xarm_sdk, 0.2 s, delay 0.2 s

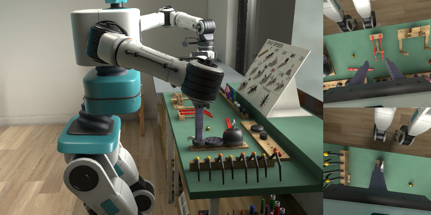R 333 -128 55, 1 0 -100, -1 100 0, 0. L 409 192 138, 0 0 -100, -2 100 0, 64. Base. Camera 161 -1146 497, 4 95 -31, 100 -5 -2
right.set_servo_cartesian([332.8, -127.7, 54.9, -180.0, 0.4, -179.5])
right.set_gripper_position(0)
left.set_servo_cartesian([408.9, 192.4, 138.2, 179.9, 0.1, -178.9])
left.set_gripper_position(423)
base.move(0.0, 0.0, 0.0)

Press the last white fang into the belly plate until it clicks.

right.set_servo_cartesian([332.8, -127.6, 53.8, -179.9, 0.2, -179.6])
left.set_servo_cartesian([409.9, 192.2, 137.7, 179.9, 0.0, -178.9])
base.move(0.0, 0.1, 0.0)
